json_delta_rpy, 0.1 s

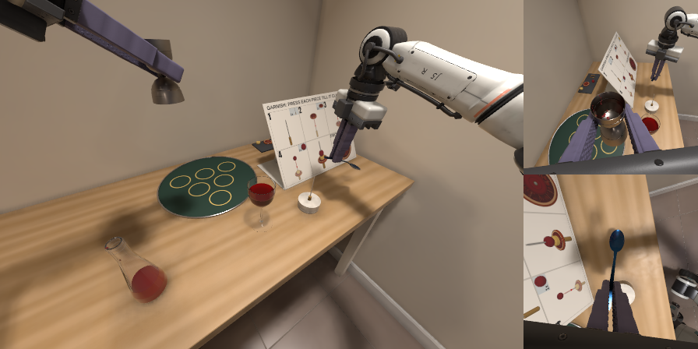R 606 -192 159, 8 7 -99, -97 -22 -10, 7. L 484 178 386, 65 -49 -58, -60 -80 0, 44. Base. Head 3 36. Camera 157 4 419, 80 4 -59, 4 -100 0

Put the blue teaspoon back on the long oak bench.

{"right": {"position": {"x": 4.7, "y": -14.2, "z": -17.2}, "rotation": {"roll": -4.4, "pitch": 0.4, "yaw": 1.0}, "grip": 0.00}, "left": {"grip": 0.26}}
